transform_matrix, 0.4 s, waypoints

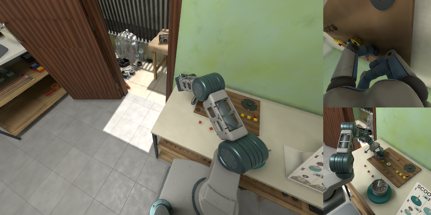R 651 104 831, 30 -62 -72, 90 43 0, 34, tips 0 -27 158, -15 0 130, 0 26 157, 23 0 97. Base. Camera 5 193 1543, 51 23 -83, 41 -91 0
matrix: -0.315 0.902 0.296 0.651 0.651 0.432 -0.624 0.104 -0.690 -0.004 -0.723 0.831; gripper: 0.034; thumb: 0.000 -0.027 0.158; index: -0.015 0.000 0.130; middle: 0.000 0.026 0.157; ring: 0.023 0.000 0.097
base: 0.000 0.000 0.000

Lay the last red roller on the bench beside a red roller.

matrix: -0.315 0.902 0.296 0.651 0.651 0.432 -0.624 0.103 -0.690 -0.004 -0.723 0.842; index: -0.016 0.000 0.128; ring: 0.023 0.000 0.099
